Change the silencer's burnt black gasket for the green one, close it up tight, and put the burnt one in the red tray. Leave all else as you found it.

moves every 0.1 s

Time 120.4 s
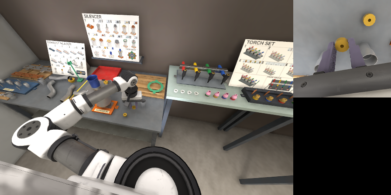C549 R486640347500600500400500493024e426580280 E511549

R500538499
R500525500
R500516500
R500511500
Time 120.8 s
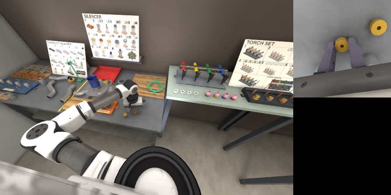C549 R487651347500600500400500492024e427586280 E511549

R500506500
R500502500
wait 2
R500501500500500500513
hold
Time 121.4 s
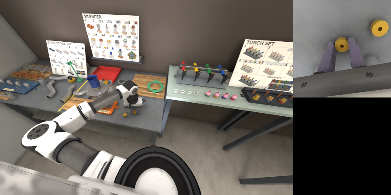C549 R487652347500600500400500492027e427587280 E511549

hold
hold
R499492500
R499478500
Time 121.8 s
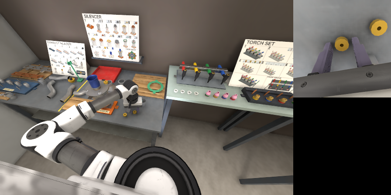C549 R486651347500600500400500492037e427586279 E511549

R500463500
R500451501e499478501
R498446502500503500500
R494445503500506500500
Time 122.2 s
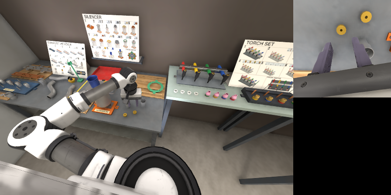C549 R486632348500600500400500494037e426578279 E511549

R489446506499512501500
R482448510499520501500
R475454515500530500497e503473498
R466462520500539500500e503470495
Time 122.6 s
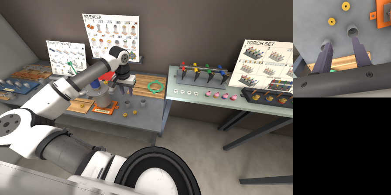C549 R477608353500600500404500530037e427567279 E511549

R460470523500546500500e503481499
R456479525500551500500
R455485526500553500500
R455488526500553501500
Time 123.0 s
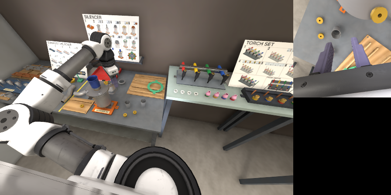C549 R461600362501600500441500581034e428563280 E511549

R458489525500551501500e506496512
R462491523500546500500e509479509
R469492518500537501500e509476506
R483494509500520501500e505487502
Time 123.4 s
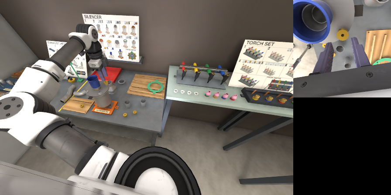C549 R444595372500600500507500600034e432557284 E511549

R495499503500507501500e502495501
Re500499499
hold
hold
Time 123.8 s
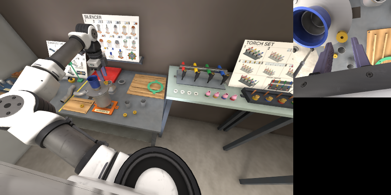C549 R444595372500600500509500600034e432556284 E511549

R500508500
R501515500
R501518500
R500516500
